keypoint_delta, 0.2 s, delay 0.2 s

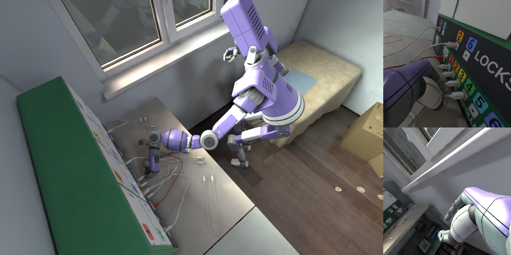R 198 879 1140, -48 35 -80, -86 0 51, 13, tips 15 27 124, 15 66 125, 6 44 74, -10 41 66. L -328 966 318, -62 65 -43, -57 0 82, 0, tips 8 -48 121, 17 -51 123, 7 -44 71, -10 -41 62. Base. Camera 1006, -6 84 54, 100 7 0

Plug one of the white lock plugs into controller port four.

R498500499496500503504500498t500500499i500500500m500499500r500500500 L489500495498497501497497500t510477487i505524487m500500494r500500496 B500500500
